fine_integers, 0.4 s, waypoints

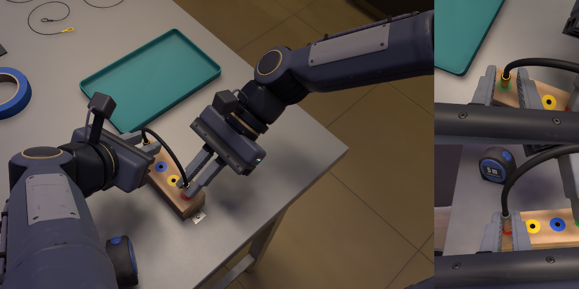R 484 133 923, -12 82 -55, 99 15 0, 11. L 583 154 934, 33 -68 -66, -90 -43 0, 26. Camera 251 262 1499, 41 -31 -86, -55 -83 4
48392,13284,92285,-14858,-17244,-7985,1060,58277,15428,93366,21323,-13416,9713,2561

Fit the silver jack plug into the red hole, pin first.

48309,13237,92303,-14852,-17247,-7969,2560,58284,15438,93356,21313,-13422,9720,2561
